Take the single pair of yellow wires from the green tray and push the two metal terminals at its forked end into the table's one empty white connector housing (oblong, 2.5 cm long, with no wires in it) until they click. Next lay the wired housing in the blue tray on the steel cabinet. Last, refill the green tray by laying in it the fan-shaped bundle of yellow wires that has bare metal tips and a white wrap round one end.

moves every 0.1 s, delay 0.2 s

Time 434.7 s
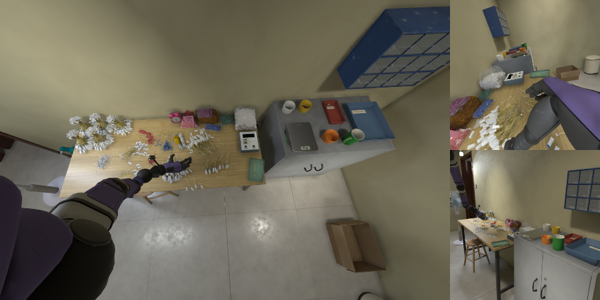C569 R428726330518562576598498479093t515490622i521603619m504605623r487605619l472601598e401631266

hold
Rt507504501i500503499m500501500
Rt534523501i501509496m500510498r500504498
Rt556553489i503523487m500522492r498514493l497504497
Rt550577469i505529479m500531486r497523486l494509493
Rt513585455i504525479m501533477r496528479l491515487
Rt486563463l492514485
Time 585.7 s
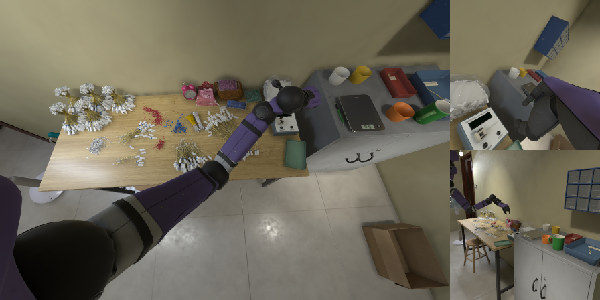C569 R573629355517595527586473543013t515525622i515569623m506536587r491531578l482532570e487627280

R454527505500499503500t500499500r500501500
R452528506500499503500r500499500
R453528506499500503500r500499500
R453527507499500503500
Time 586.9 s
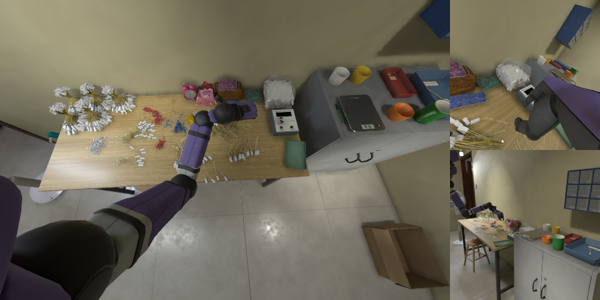C569 R519659362505596526587483545010t515527622i515568623m506536587r491531579l482532570e458640272

R451522509
R451522509499500503500
R450522509499499504500
R450521509500499504500
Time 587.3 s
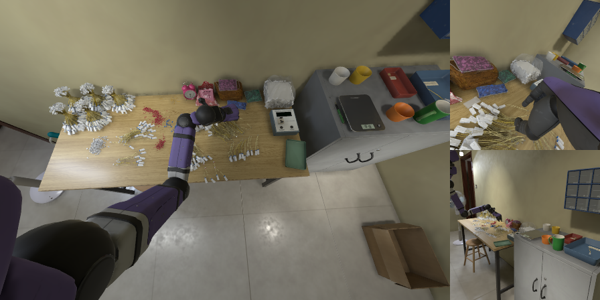C569 R500668366501596527588487546010t515527622i515568623m506536587r491531579l482532570e451642269

R451522507500499503500
R450522507500499503500
R450522507500499504500
R450522505500499504500
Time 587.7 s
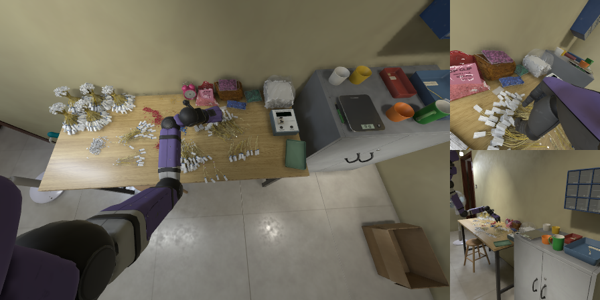C569 R480677369497596526588490547010t515527622i515568623m506536587r491531579l482532570e445642269

R450522504499499503500
R452521504499499503500
R460517504500499503500
R471513502
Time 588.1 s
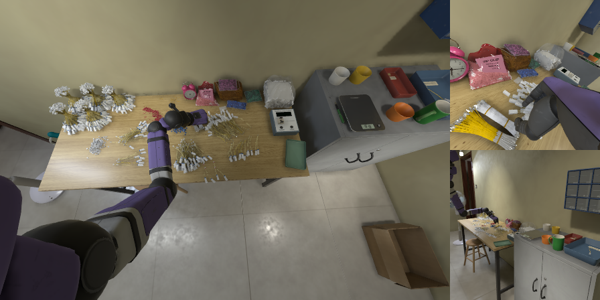C569 R459686371492596526588494548010t515527622i515568623m506536587r491531579l482532570e439642269

R485507501500500501500
hold
R500500501
hold
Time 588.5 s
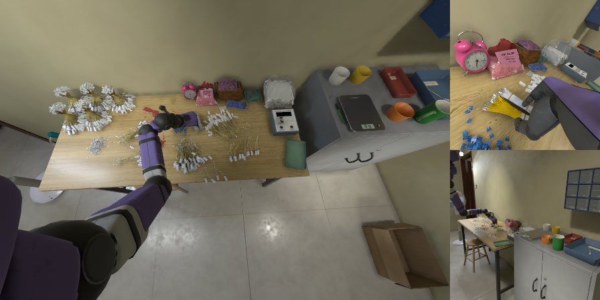C569 R447691372490596525587497549010t515527622i515568623m506536587r491531579l482532570e435641270

hold
R504507503
R508515505
R508519504
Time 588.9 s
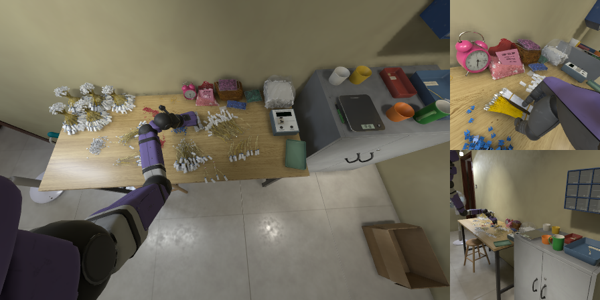C569 R447691372489596526587497548010t515527622i515568623m506536587r491531579l482532570e435641270

R503517501
R499514500
R499510500
R499508500
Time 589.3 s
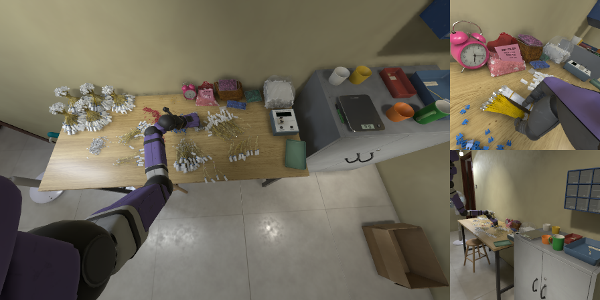C569 R449698374489596525587497548010t515527622i515568623m506536587r491531579l482532570e436641270

R498506499
R498506499
R499505499
R500505499
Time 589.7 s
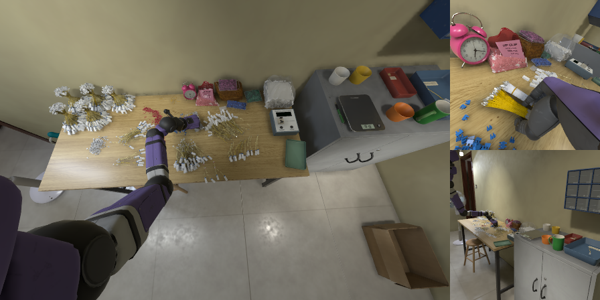C569 R449701374489596526587497548010t515527622i515568623m506536587r491531579l482532570e436641270

hold
Rt501498501
hold
Rt501498502
R500504499
R500502499
R500501499t501503500i501494499
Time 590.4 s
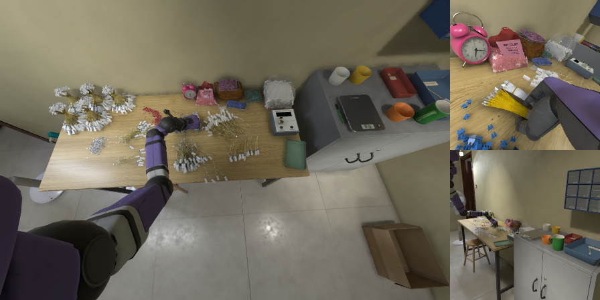C569 R448701374489596526587497549009t514528621i515568623m506536587r491531579l482532570e436641270

Rt501505500
Rt500505500
Rt500501499i499503500
Rt501509497i500495499m500500498r500500498l501500499
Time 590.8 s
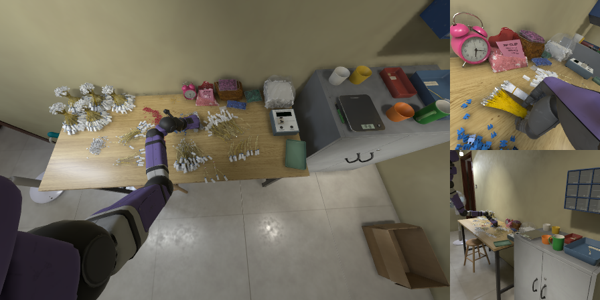C569 R448701374489596525587497549006t515529622i516564622m506536587r491531579l482532570e436641270

Rt502517494i502485497m500498496r500499496l501499496
Rt502521492i503480495m500498496r500499496l502499496
Ri503480494m500498496r500499496l502499496
Rt502521492i503479494m500498496r500499496l501500496
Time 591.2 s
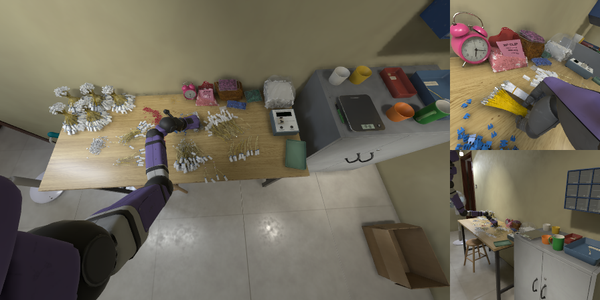C569 R448701374489596525587497549003t515532621i515564622m506536585r491531577l482532568e436641270

Rm500499496r500499496l501499496
Rm500499496r500499496l501499496
Rm500499496r500499496l501500496
Rm500499496r500499496l500500497
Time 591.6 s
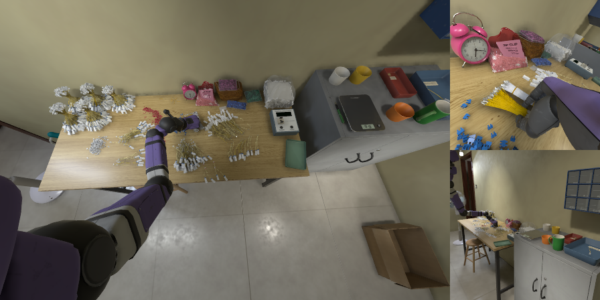C569 R448701374489596526587497548001t515532621i515564622m506533580r492530572l483531563e436641270

R500500500m500499496r500499496l500500498
R500497500m500499496r500500496l500500498
R499493499
R499486498t501515495i502486497m500500497r500500497
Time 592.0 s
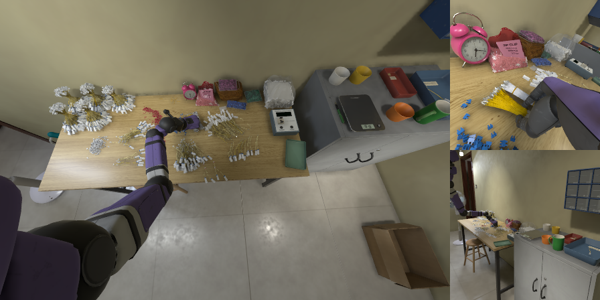C569 R448701374489596526587497548000t515532621i516564622m507532575r492528568l483531558e436641270

R499479496t501509497i501492498r500500497
R501469494501500500500m500501498
R502463492502500499500
R501473494t502511496i502488497r500501498
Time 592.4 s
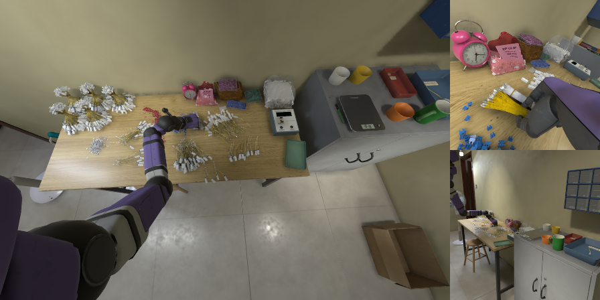C569 R448695372489596526587497548001t515532622i515564622m507532571r492528565l483531556e436642269

Rt502513496i502486497
Rt502516494i502484496
R500500500t502518493i503481495
Rt502520492i503479494
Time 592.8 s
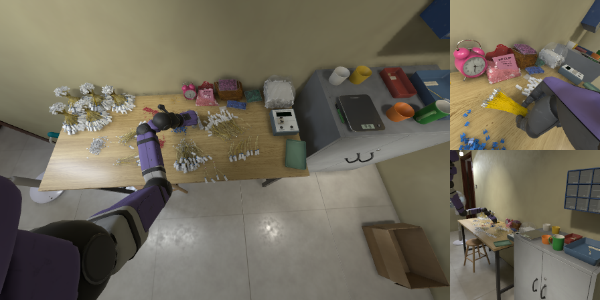C569 R448686371490596527587495548001t515532621i515564622m507533570r492529564l483531556e435642268

R506498499t503521492i504478494
R516495497500502500500
R530492493500504500500
R542488489500506500500
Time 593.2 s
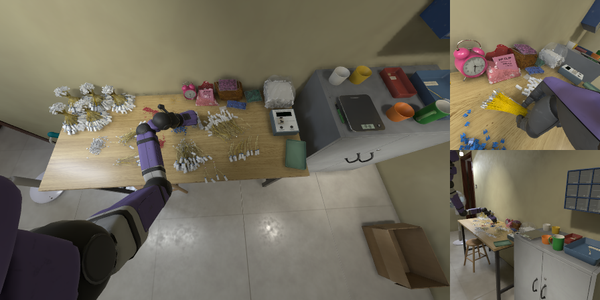C569 R449686371490596527587495548000t514533621i516564622m507533570r492529564l483531556e436642268

R551487486500507500500t505523490i501482494
R554487486500507500500t505517494i499489497
R554488485500507499500t505515495i499491498
R554489485500507499500t504515495i501487497
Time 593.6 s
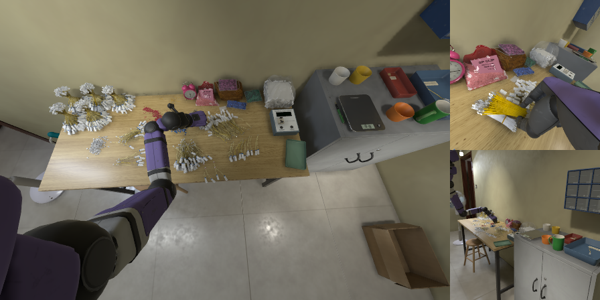C569 R464682367492596528591495542001t513532622i518562622m507533570r492529564l483531556e440643267

R554491484500507500500t503517494i502484496
R554494483500507500500t503520492i503482495
R554495481500508499500t503522491i503480494
R553497480500508499500t502515495i502487497
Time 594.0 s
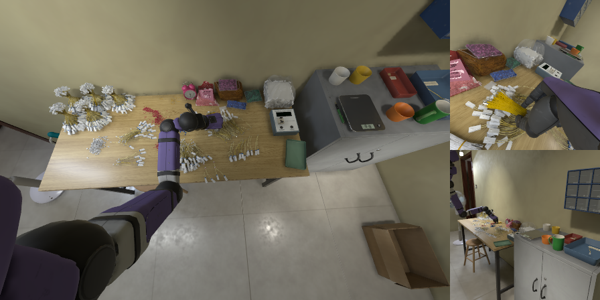C569 R486677361495596528594496533001t516532622i516563622m507533570r492529564l483531556e446643266

R553498480500507500500t501510497i501493499
R553499479500507500500
R553499479500507500500
R552500479500507499500
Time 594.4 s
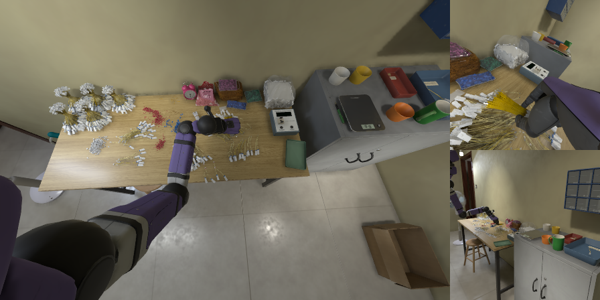C569 R507676353498596529597495523001t516532622i516564622m507533570r492529564l483531556e452644264

R552500478500507499500
R552500476500508499500t501511496i501491498
R552500476500508500500t501514495i501489497
R552501477500507500500t501510497i501492499
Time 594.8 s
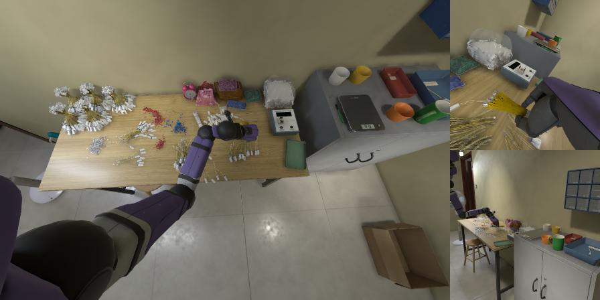C569 R528676344500596529599495514001t516532622i516564622m507533570r492529564l483531556e458644263

R552502477500507500500t501512496i501489498
R552503478500507499500t501514495i502486497
R552505479500507499500t502516494i503484496
R553507480500507499500t502518493i503482495
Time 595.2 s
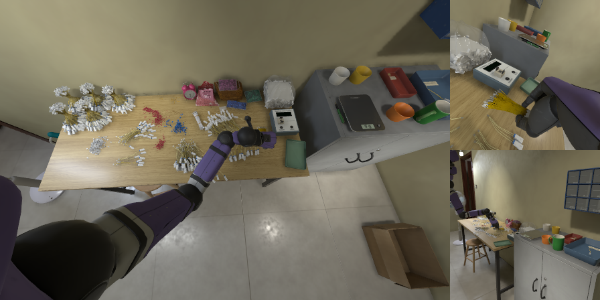C569 R549677335503596528600496504001t516533622i515564623m507533570r492529564l483531556e465642263

R553510482500508500500t502520492i503480494
R552514485500508500500t503521491i503479494
R552518488500507499500
R551522490500507499500
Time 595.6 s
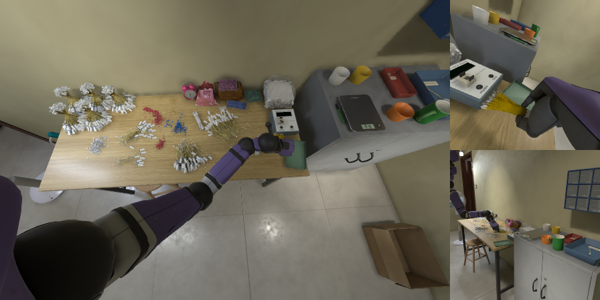C569 R570680327506596527600496494000t515533622i516563622m507533570r492529564l483531556e475639264

R545522493500507499500
R535518496500505499500
R521512498500503499500
R509506499
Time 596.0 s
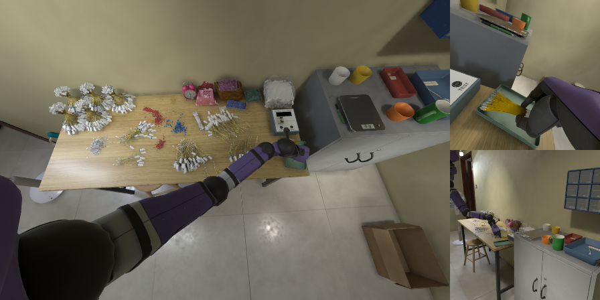C569 R590688322509596527599496484000t515533622i517563622m507533570r492529564l483531556e489632268

R502501501500501500500
Rt502515495i501487497
Rt502509497i500493498
R500501500
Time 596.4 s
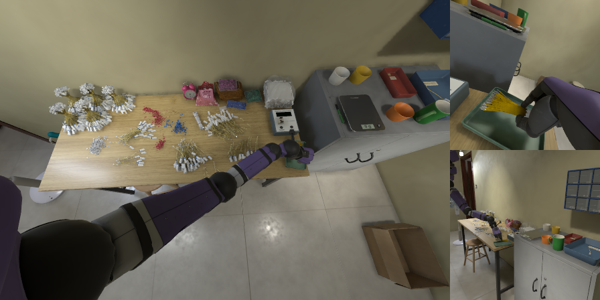C569 R596691322510596526598495482000t515533622i517563622m507533570r492529564l483531556e494628271

R500508501500501500500
R500515502500502500500
R500519503500503501500
R500518502
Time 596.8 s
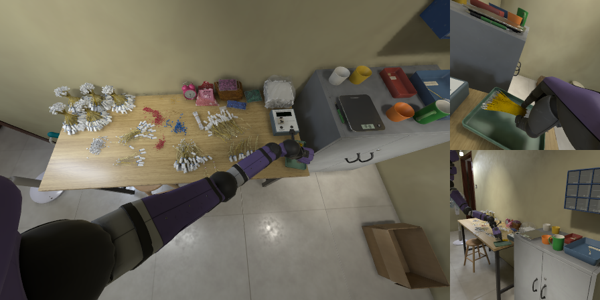C569 R596692322510596526598495481001t516531622i516563622m507533570r492529564l483531556e494627271

R501513502t501512496i501492498
R501509500500501500500t501511497i501493499
R500506500t501510497
R500505500t501509497i501491498
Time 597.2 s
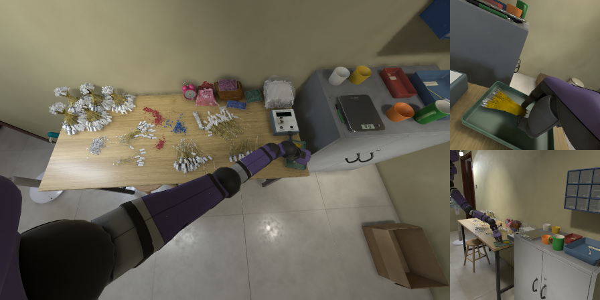C569 R596699323510596526598496478001t516532622i516564622m507533570r492529564l483531556e497624274

hold
Rt501510497i501490498
Rt501512496i502488497
Rt501515495i502485497
